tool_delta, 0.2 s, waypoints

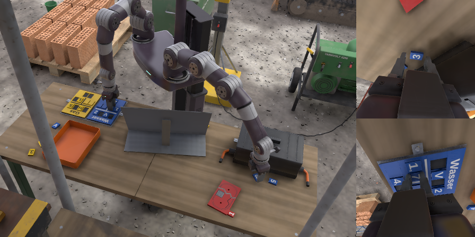R -306 1241 1371, 0 100 0, -30 0 -95, 24. L 418 1229 929, 11 99 9, -31 -5 95, 50. Base. Camera 1270, 3 69 72, 100 -5 0

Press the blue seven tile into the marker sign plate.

R501499509501500500500 L501500500500500500500 B500500500
